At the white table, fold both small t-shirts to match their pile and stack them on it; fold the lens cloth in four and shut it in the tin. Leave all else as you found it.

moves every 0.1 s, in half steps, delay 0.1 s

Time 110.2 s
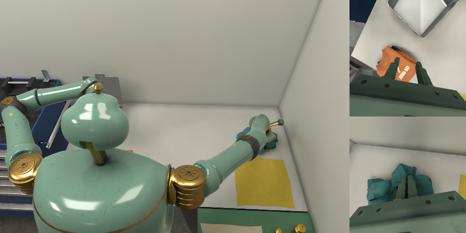C547 R622780469551582525536506407009e562704398 L413731453500600500591500541043e346679427

R500502498500500500500
R500502498500500500497
hold
hold
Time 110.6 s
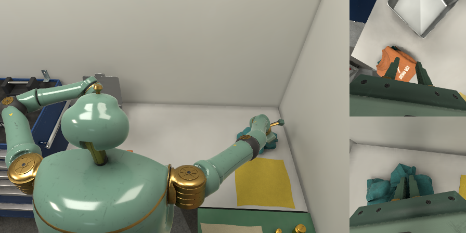C547 R622780469551582525536506407004e562704398 L413731453500600500591500541043e346679427

R500502500
R500504500500500500495
hold
hold
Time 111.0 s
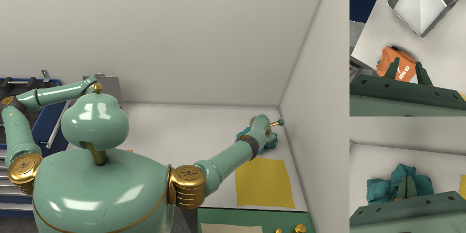C547 R622781469551582525536506407002e562704398 L413731453500600500591500541043e346679427

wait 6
R502504498
hold
hold
R498492498498500502500
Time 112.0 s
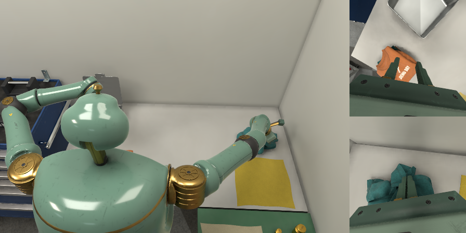C547 R622781469551582525536506407002e561704398 L413731453500600500591500541043e346679427

R496480498498500504500
R496466498498498506500
R492452498498498506500
R490436497498496508500
